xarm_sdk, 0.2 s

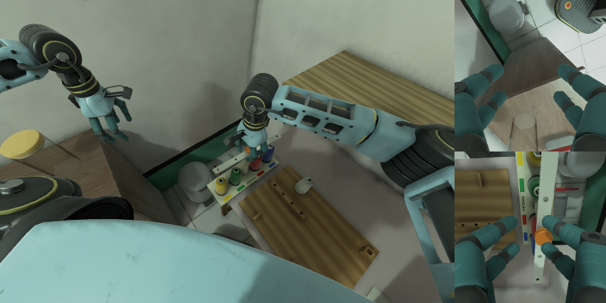R 411 45 279, 1 0 -100, 61 80 0, 26, tips 19 -22 131, 19 21 131, -19 21 131, -19 -21 131. L 323 426 353, 0 -1 -100, -88 -47 1, 60, tips 19 38 131, 19 -38 131, -19 -38 131, -19 38 131. Base. Head 18 58. Camera 119 23 730, 50 16 -85, 31 -95 0
right.set_servo_cartesian([410.8, 44.6, 279.4, 179.9, 0.3, 142.7])
right.set_gripper_position(201)
right.move_thumb(18.6, -21.7, 131.5)
right.move_index(18.6, 20.9, 131.1)
right.move_middle(-18.6, 21.4, 130.9)
right.move_ring(-18.6, -21.2, 131.0)
left.set_servo_cartesian([322.8, 426.0, 353.2, 179.7, -0.6, -61.7])
left.set_gripper_position(453)
left.move_thumb(18.5, 38.1, 131.3)
left.move_index(18.6, -37.6, 131.1)
left.move_middle(-18.6, -37.9, 131.1)
left.move_ring(-18.6, 37.7, 131.3)
base.move(0.0, 0.0, 0.0)
head.move(17.9, 57.9)

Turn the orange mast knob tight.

right.set_servo_cartesian([441.3, 42.6, 271.9, 180.0, 0.3, 148.2])
right.move_thumb(18.6, -21.2, 130.8)
right.move_index(18.6, 21.3, 131.2)
right.move_middle(-18.6, 21.8, 131.2)
right.move_ring(-18.6, -21.2, 131.3)
left.set_servo_cartesian([322.8, 426.8, 352.9, 179.6, -0.6, -61.7])
left.set_gripper_position(457)
left.move_thumb(18.5, 38.3, 131.3)
left.move_index(18.6, -38.0, 131.1)
left.move_middle(-18.6, -38.2, 131.1)
left.move_ring(-18.6, 38.0, 131.3)
base.move(-0.1, 0.1, 0.0)
head.move(17.8, 57.9)
